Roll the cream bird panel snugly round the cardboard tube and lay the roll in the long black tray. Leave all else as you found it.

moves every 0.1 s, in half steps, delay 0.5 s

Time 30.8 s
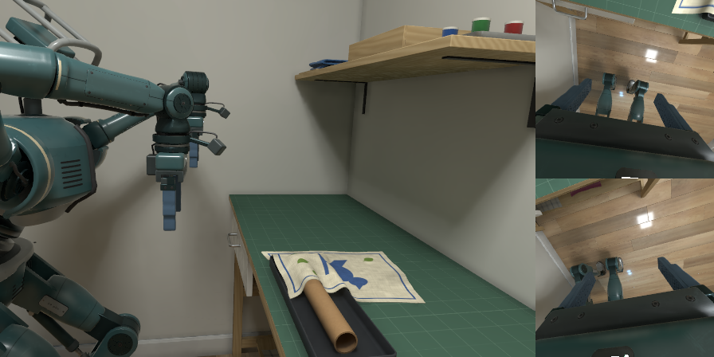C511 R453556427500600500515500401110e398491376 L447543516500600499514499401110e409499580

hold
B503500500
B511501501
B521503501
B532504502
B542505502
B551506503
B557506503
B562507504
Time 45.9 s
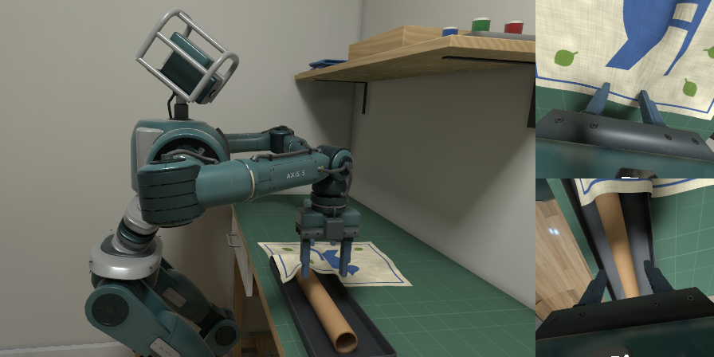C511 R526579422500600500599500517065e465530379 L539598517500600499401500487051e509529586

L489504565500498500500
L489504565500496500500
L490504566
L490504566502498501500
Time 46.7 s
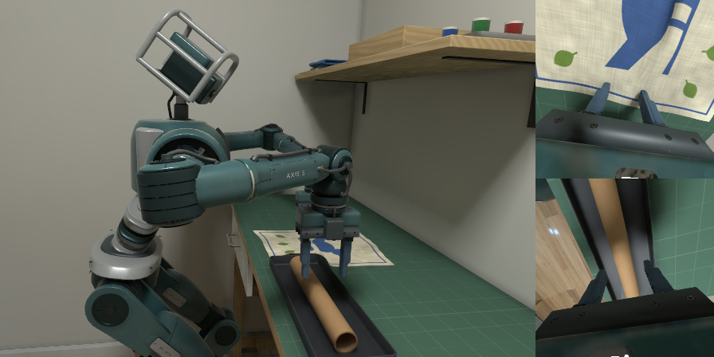C511 R526579422500600500599500517065e465530379 L535598544500600499401500484051e499529609

L499504513500500500500
hold
hold
R499522502 L499486502
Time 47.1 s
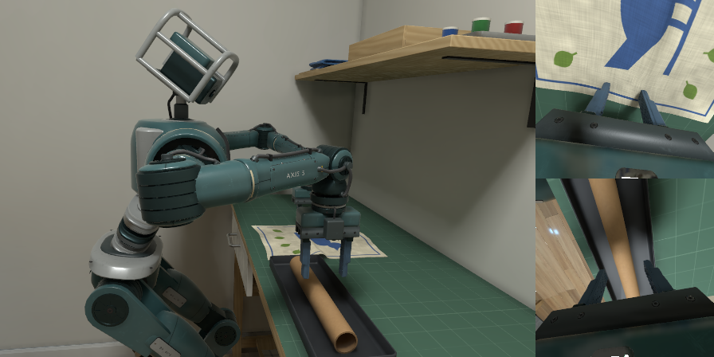C511 R526579422500600500599500517065e465530379 L533598554500600500402500483051e494530616

R497544501498498499500 L496462503
R497556501 L488436500
R498558499500498500500 L473424499e482458511
R500552500 L453426499
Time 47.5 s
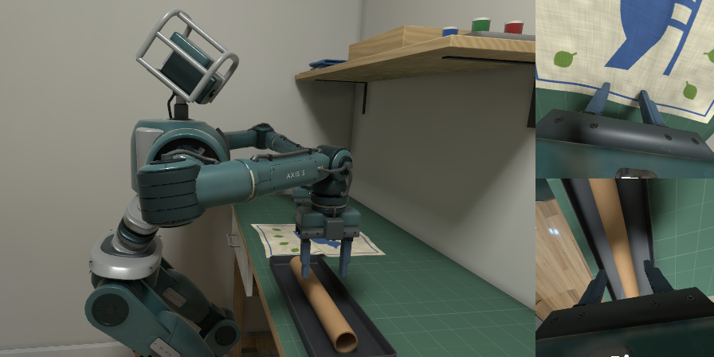C511 R526579422500600500599500517065e465530379 L533598556500600499402500483051e493530619

R500542500500500500472 L437434497
R500522500 L433442497499502502500
R500506500 L436448499
R500500500 L451460498
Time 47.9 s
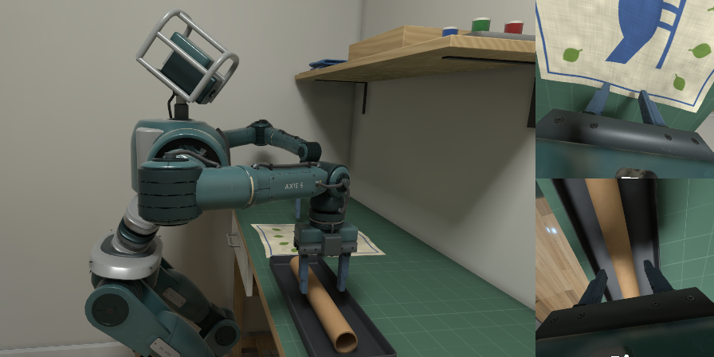C511 R526590422500600500598500518065e464530379 L530586556500600500402500483051e490524620

L467472497
L484486500
hold
R500500500500500500497
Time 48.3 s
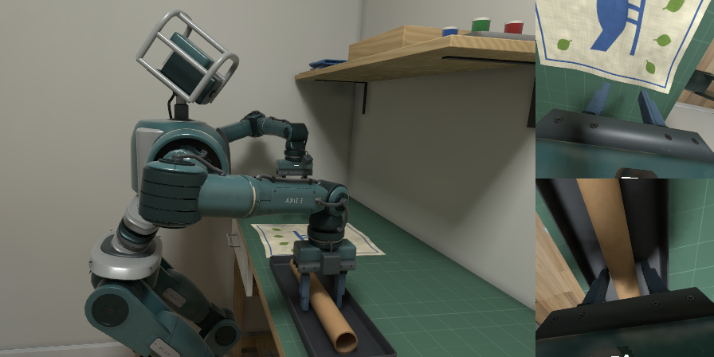C511 R526596422500600500598500518047e465530379 L516573556500600499401500483051e484518624

L501500498500502500500
hold
hold
hold
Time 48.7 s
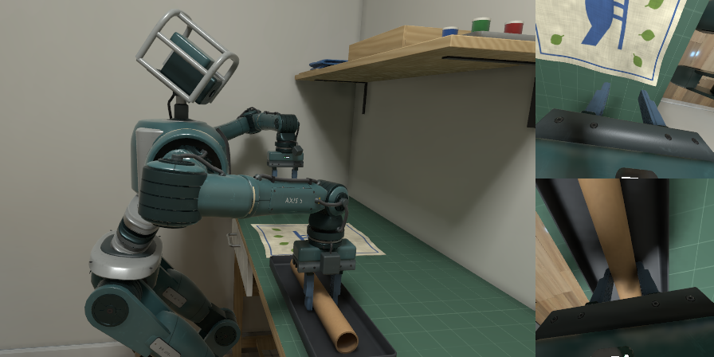C511 R526596422500600500598500518039e465530379 L512569556500600500401500483051e482516625

R500478500
R501454503
R499436518
R497434542
R498456572
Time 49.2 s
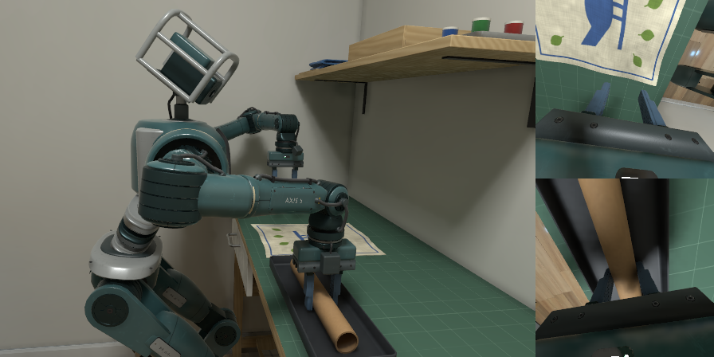C511 R526596422500600500598500518039e465530379 L512569556500600500401500484051e483516625

R499486596
R498502605501502503500
R498504605e604560547
R499504607e602552555
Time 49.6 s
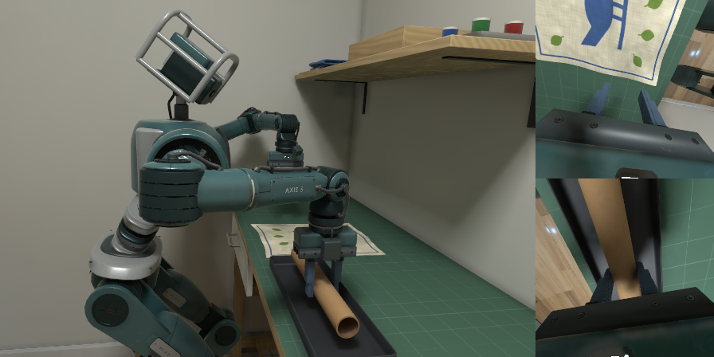C511 R526587424500600500598500518039e465530379 L512569556500600500401500484051e483516625

R499504607e599538565
R497504606e592516568
R497502606502502501500e586492571
R497502606e580478575
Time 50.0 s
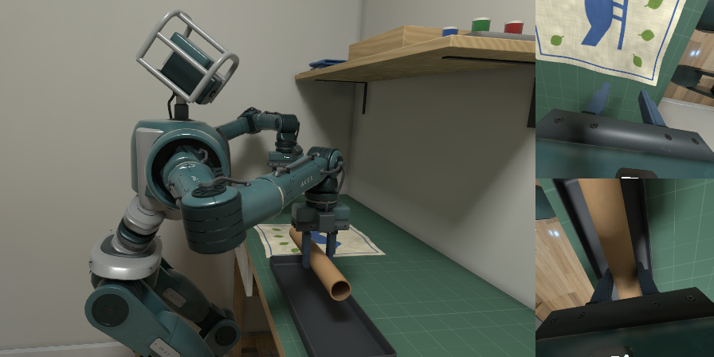C511 R525582445500600500598500518039e487545386 L512569556500600500401500484051e483516625

R498502605e574474581
R498504605e566470586
R498506605e558480592
R498510605
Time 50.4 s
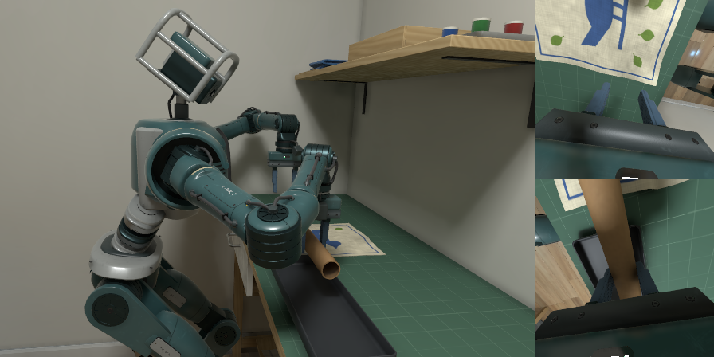C511 R525583468500600499598500517039e508549401 L512569556500600500401500484051e483516625

R499518603 L500502500
R498522598
R498524589
R499522566
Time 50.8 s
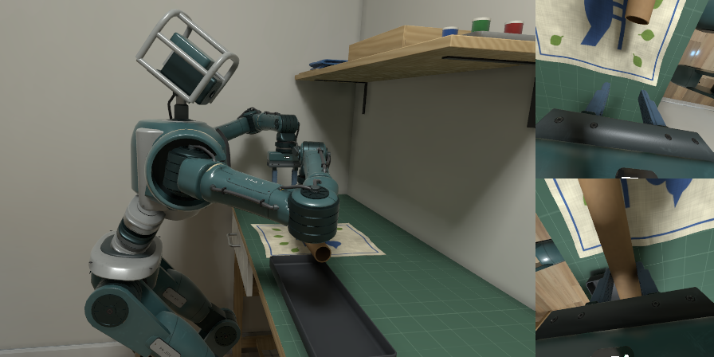C511 R525584488500600499599501517039e520544415 L512569556500600500401500484051e483516625

R500514546
R501506523 L500500500
hold
hold
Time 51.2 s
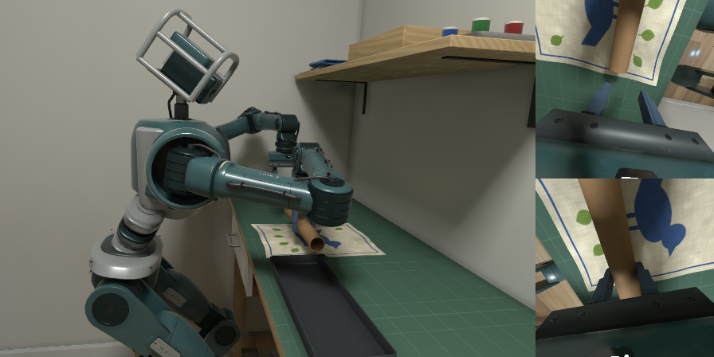C511 R525588512500600499599500517039e530546441 L512569556500600500401500484051e483516625

R499500497500502500500
hold
R500500500
R500502500
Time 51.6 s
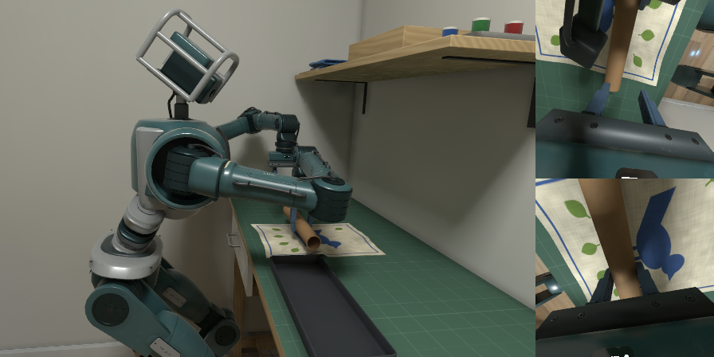C511 R525590521500600500599500517039e531547447 L512569556500600500401500484051e483516625

R493514496500498500500
R488528493
R491530492
R496524495
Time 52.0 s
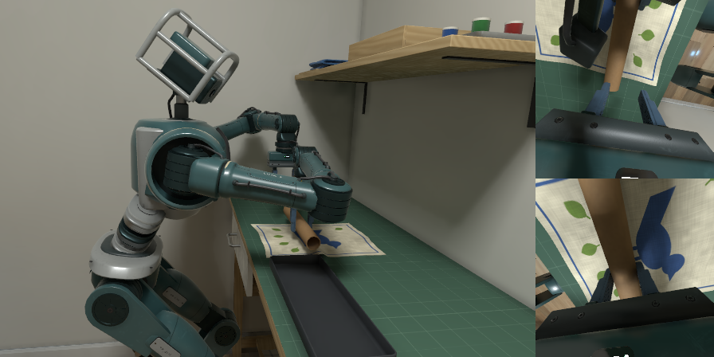C511 R525590520500600500599500516039e531547447 L512569556500600500401500484051e483516625

R498514499
hold
hold
hold
